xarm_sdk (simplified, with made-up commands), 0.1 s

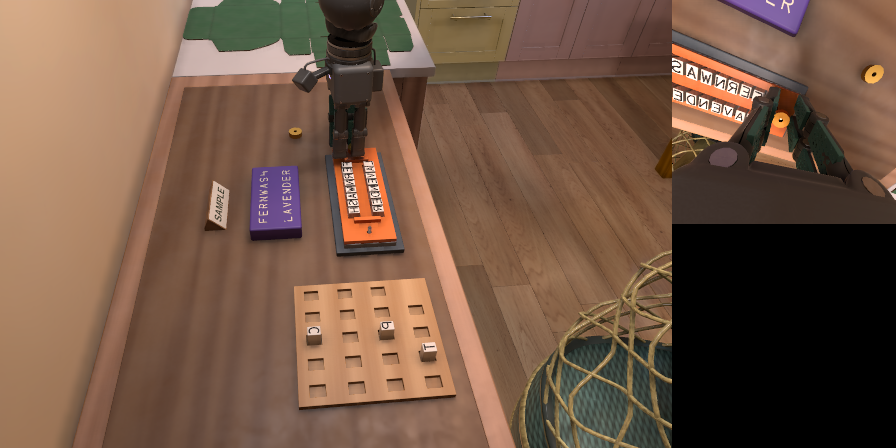R 723 -86 61, 0 1 -100, 34 -94 -1, 22. Camera 631 606 555, 11 -71 -70, -99 -16 1
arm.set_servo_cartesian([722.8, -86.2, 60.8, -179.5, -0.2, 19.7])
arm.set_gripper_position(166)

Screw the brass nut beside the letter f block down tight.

arm.set_servo_cartesian([723.3, -88.1, 60.5, -179.5, -0.2, 13.4])
arm.set_gripper_position(88)
